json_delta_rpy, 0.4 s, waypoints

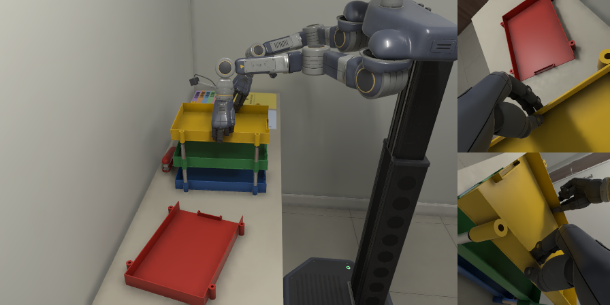R 500 -187 238, 42 7 -90, -4 100 6, 0, tips 15 41 124, 24 52 126, 7 53 125, -10 42 57, -22 42 51. L 534 48 233, 2 -30 -95, 1 -95 30, 0, tips 15 -41 124, 24 -54 125, 7 -55 126, -10 -43 56, -22 -42 51. Base. Camera 383 1202 868, 9 -85 -52, -99 -10 0

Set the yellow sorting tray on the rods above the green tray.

{"right": {"position": {"x": 0.3, "y": -1.0, "z": -8.9}, "rotation": {"roll": -0.4, "pitch": 0.0, "yaw": 0.1}, "grip": 0.01, "thumb": {"thumb_x": 6.1, "thumb_y": 36.1, "thumb_z": -21.3}, "index": {"index_x": -6.4, "index_y": -21.2, "index_z": -10.8}, "middle": {"middle_x": -2.2, "middle_y": -18.1, "middle_z": -11.0}, "ring": {"ring_x": -0.2, "ring_y": 0.2, "ring_z": 0.0}, "little": {"little_x": 0.4, "little_y": 0.0, "little_z": -0.3}}, "left": {"position": {"x": -0.1, "y": 0.9, "z": -7.7}, "rotation": {"roll": -0.8, "pitch": 0.0, "yaw": 0.0}, "thumb": {"thumb_x": 5.2, "thumb_y": -37.1, "thumb_z": -21.0}, "index": {"index_x": -4.9, "index_y": 18.6, "index_z": -9.4}, "middle": {"middle_x": -2.4, "middle_y": 20.7, "middle_z": -12.8}, "ring": {"ring_x": -0.2, "ring_y": -0.4, "ring_z": -0.2}, "little": {"little_x": 0.4, "little_y": 0.0, "little_z": 0.0}}, "base": {"forward": -0.1, "left": 0.0, "turn_left": 0.0}}
